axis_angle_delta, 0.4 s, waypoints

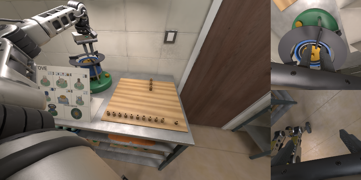R 250 -379 214, 0 0 -100, 0 -100 0, 110. L 439 598 279, 5 17 -98, -96 28 0, 20. Base. Head 33 41. Camera 111 46 480, 63 41 -66, 54 -84 0

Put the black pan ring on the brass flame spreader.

right position: 0.0 0.0 0.0
left position: 1.1 -8.7 2.6; rotation: 0.95 0.26 -0.17 0.5; gripper: 7.2
base: 0.0 0.0 0.0
